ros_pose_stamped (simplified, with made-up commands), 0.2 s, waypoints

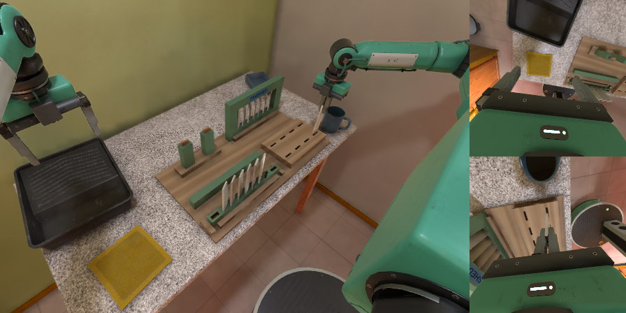R 469 -434 165, 0 0 -100, -100 2 0, 4. L 679 318 353, 0 0 -100, 0 -100 0, 110. Camera 201 340 701, 45 -50 -74, -72 -70 3
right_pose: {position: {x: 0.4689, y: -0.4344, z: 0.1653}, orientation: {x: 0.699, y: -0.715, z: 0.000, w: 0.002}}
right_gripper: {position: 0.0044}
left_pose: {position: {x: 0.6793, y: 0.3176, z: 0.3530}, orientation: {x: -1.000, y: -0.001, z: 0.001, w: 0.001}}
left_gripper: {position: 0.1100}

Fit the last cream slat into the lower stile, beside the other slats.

right_pose: {position: {x: 0.4695, y: -0.3970, z: 0.1753}, orientation: {x: 0.717, y: -0.697, z: 0.000, w: 0.002}}
right_gripper: {position: 0.0004}
left_pose: {position: {x: 0.6796, y: 0.3177, z: 0.3528}, orientation: {x: -1.000, y: -0.001, z: 0.001, w: 0.000}}
